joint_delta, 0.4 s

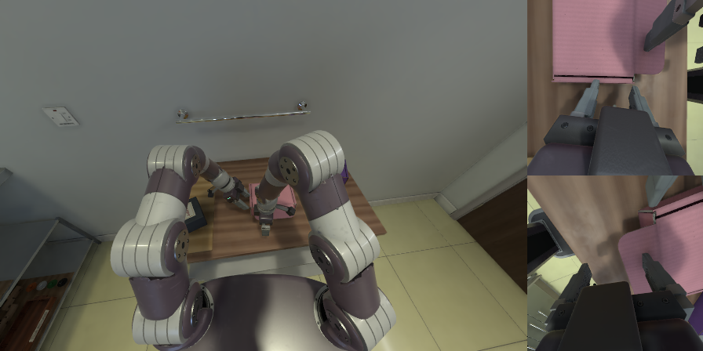R joints -31 37 -2 124 -6 18 -51, 372 -9 78, 7 0 -100, 100 -5 7, 94. L joints 1 28 37 82 46 44 -131, 472 81 77, 0 -50 -86, -100 5 -2, 56. Torso joints 679. Base. Head 0 48. Camera 20 1 753, 67 0 -74, 0 -100 0

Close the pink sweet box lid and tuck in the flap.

R504499495493523525471500 L491539468459496495600499 B500500500
